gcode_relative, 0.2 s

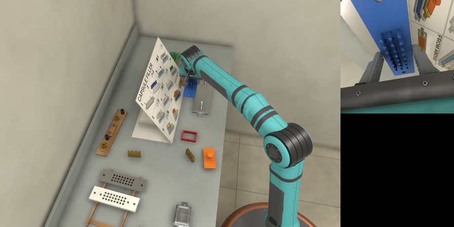R 372 -711 109, -8 -33 -94, 97 -25 0, 55. Base. Camera 550 377 1185, -4 -64 -77, -100 6 1

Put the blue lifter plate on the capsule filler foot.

G91 G1 X-5.2 Y1.4 Z-0.5 A0.0 B0.0 C0.0 S46.0
